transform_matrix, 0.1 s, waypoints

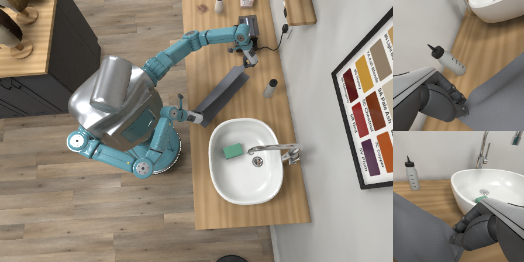R 331 261 1010, -17 54 -83, 98 18 -9, 0, tips 15 43 124, 21 50 125, 3 49 126. L 338 653 1012, -18 0 -98, -98 -9 17, 0, tips 14 -38 125, 22 -50 125, 4 -48 125. Camera 671 -85 2260, -22 20 -95, 75 66 -4
right matrix: -0.099 0.981 -0.168 0.331 0.824 0.175 0.538 0.261 0.557 -0.085 -0.826 1.010; gripper: 0.000; thumb: 0.015 0.043 0.124; index: 0.021 0.050 0.125; middle: 0.003 0.049 0.126
left matrix: 0.086 -0.981 -0.175 0.338 -0.996 -0.088 -0.002 0.653 -0.014 0.175 -0.984 1.012; gripper: 0.000; thumb: 0.014 -0.038 0.125; index: 0.022 -0.050 0.125; middle: 0.004 -0.048 0.125

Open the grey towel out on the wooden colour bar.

right matrix: -0.133 0.983 -0.123 0.342 0.823 0.179 0.540 0.264 0.553 -0.029 -0.833 1.070; thumb: 0.020 0.080 0.103; index: 0.018 0.023 0.111; middle: 0.005 0.036 0.118
left matrix: 0.114 -0.993 -0.026 0.348 -0.993 -0.114 0.009 0.654 -0.012 0.025 -1.000 1.075; thumb: 0.021 -0.078 0.103; index: 0.017 -0.022 0.111; middle: 0.005 -0.035 0.118
